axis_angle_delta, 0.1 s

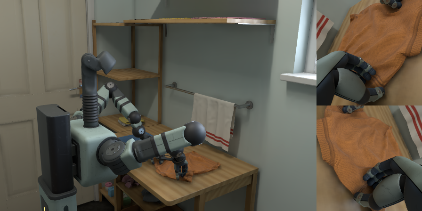R 445 -123 15, 0 -2 -100, 85 53 -1, 25, tips 13 20 104, 17 58 105, 3 58 106, -11 59 102. L 444 63 17, 0 0 -100, -88 47 0, 25, tips 13 -20 105, 18 -58 105, 3 -58 105, -10 -59 102. Base. Camera -437 -1176 726, 56 79 -25, 82 -58 1

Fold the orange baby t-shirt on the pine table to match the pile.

right position: 0.0 0.0 -0.3; rotation: -0.35 0.94 0.01 0.1; gripper: 2.6; thumb: 0.0 0.0 0.1; index: 0.0 0.0 0.0; middle: 0.0 0.1 -0.1; ring: 0.0 0.1 0.0
left position: 0.0 0.0 -0.3; gripper: 2.5; thumb: 0.0 0.0 0.0; index: 0.0 0.1 0.0; middle: 0.0 0.0 0.0; ring: 0.0 -0.1 0.0
base: 0.0 0.0 0.0
